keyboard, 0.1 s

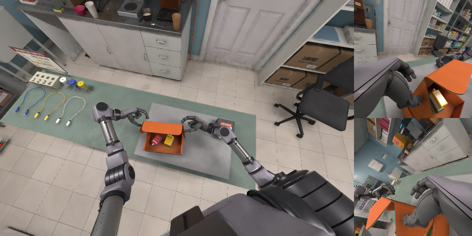R 47 675 212, -95 9 -30, -26 27 92, 53, tips 15 12 124, 24 80 125, 5 80 125, -11 40 66, -27 37 60. L -198 667 238, 64 65 -41, -48 -7 -87, 45, tips 14 -16 124, 23 -76 125, 5 -76 125, -11 -40 66, -27 -38 59. Base. Camera 869, 0 93 36, 100 0 0

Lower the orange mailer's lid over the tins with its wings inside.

R> a7 f1 w1 x2 thumb 0 1 0 L> d6 f1 s1 x2 middle 0 1 0
